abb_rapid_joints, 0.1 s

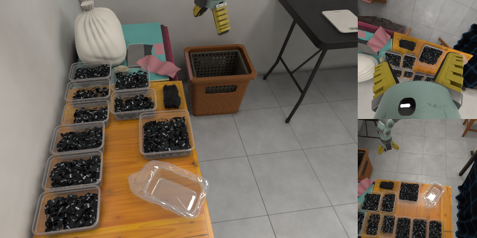R joints -7 -4 -33 36 -65 -33 114, 437 8 368, 2 0 -100, -43 90 -1, 84. Torso joints 910. Camera 625 690 773, -8 -62 -78, -99 13 0
MoveAbsJ [-7.2,-4.1,-33.4,35.7,-65.1,-33.1,113.9], vmax, fine, tool0;
g_MoveTo 83.8;
Set_torso [909.8];

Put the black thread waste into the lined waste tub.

MoveAbsJ [-8.0,-4.2,-30.1,35.8,-60.0,-33.6,108.7], vmax, fine, tool0;
g_MoveTo 83.1;
